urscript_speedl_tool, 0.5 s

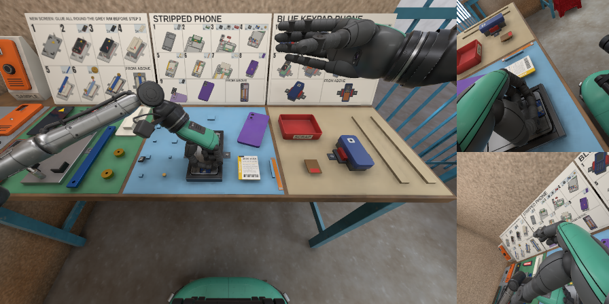R 99 83 299, -100 1 0, 1 10 100, 96, tips 15 -12 123, 21 106 124, 4 106 125, -13 107 122, -28 104 102. L -58 379 258, 1 97 -24, -100 1 0, 0, tips 18 -40 106, 20 -51 108, 7 -44 69, -10 -40 61, -21 -40 56. Base. Head 0 38. Camera 1219, 0 77 64, 100 0 0

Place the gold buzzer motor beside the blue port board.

speedl(in_tool([0.000, 0.000, 0.000, 0.00, 0.00, 0.00]), a=5) # right
rq_move(0) # right
set_thumb([0.000, 0.000, 0.000]) # right
set_index([0.000, 0.000, 0.000]) # right
set_middle([0.000, 0.000, 0.000]) # right
set_ring([0.000, 0.000, 0.000]) # right
set_little([0.000, 0.000, 0.000]) # right
speedl(in_tool([0.003, -0.001, -0.011, 0.00, 0.00, 0.00]), a=5) # left
rq_move(255) # left
set_thumb([0.000, 0.000, 0.000]) # left
set_index([0.000, 0.000, 0.000]) # left
set_middle([0.000, 0.000, -0.011]) # left
set_ring([0.000, -0.002, -0.007]) # left
set_little([-0.002, -0.003, -0.009]) # left
set_base([0.000, 0.000, 0.000])
set_head([0.00, 0.00])
